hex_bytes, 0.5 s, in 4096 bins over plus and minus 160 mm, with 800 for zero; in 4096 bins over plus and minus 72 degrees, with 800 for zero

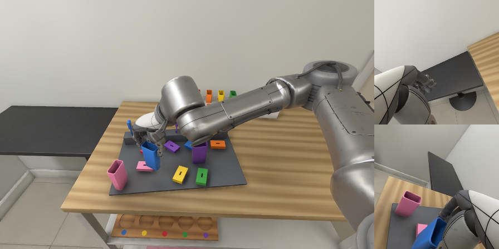R -112 404 373, 0 100 0, -87 0 49, 30, tips 13 17 134, 16 80 135, 7 47 76, -11 44 68. L -493 220 285, 0 100 0, 31 0 -95, 104, tips 9 10 133, 25 -112 135, 7 -113 135, -11 -113 131. Base. Head -18 39. Camera 1347, 0 63 77, 100 0 0

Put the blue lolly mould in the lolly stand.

22D6785A67F37FE982DA58018147F98007E97F98018027B980080E7C18048007FF800800800000800800800800800800800800800800800800800800800800800
